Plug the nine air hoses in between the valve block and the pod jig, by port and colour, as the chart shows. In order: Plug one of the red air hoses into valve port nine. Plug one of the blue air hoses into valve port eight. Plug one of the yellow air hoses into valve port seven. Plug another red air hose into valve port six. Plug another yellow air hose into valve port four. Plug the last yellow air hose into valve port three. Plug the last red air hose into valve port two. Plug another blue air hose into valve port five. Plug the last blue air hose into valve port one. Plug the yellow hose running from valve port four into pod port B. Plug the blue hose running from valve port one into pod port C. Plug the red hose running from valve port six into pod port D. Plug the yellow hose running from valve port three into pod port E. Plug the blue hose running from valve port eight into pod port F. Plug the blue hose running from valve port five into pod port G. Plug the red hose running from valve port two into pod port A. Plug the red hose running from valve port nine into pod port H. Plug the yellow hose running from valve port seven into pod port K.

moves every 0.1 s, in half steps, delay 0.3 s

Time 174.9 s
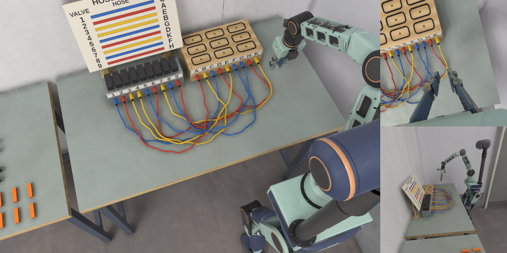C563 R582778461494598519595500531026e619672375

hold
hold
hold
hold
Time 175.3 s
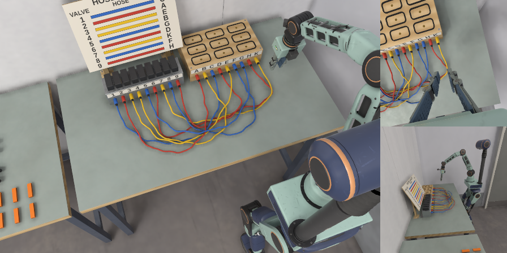C563 R582778461494598519595500531026e619672375

hold
hold
hold
hold
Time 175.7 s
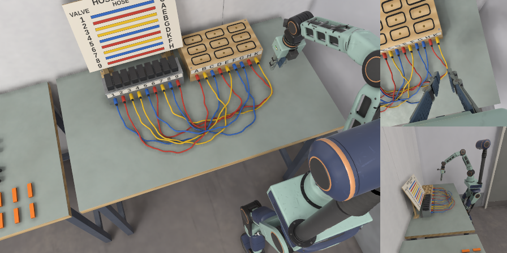C563 R582778461494598519595500531026e619672375

done
